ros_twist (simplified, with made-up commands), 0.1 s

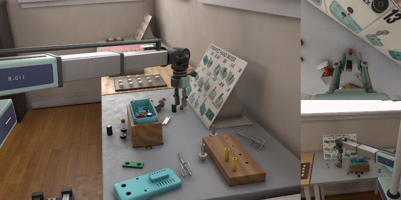R 794 484 35, 0 0 -100, 58 -81 0, 30. Base. Camera 493 -791 562, 12 93 -36, 99 -14 -5

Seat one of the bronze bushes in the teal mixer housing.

twist: {linear: {x: -0.003, y: -0.002, z: -0.022}, angular: {x: 0.00, y: 0.00, z: 0.00}}
gripper: {position: 0.030}
cmd_vel: {linear: {x: 0.000, y: 0.000}, angular: {z: 0.00}}
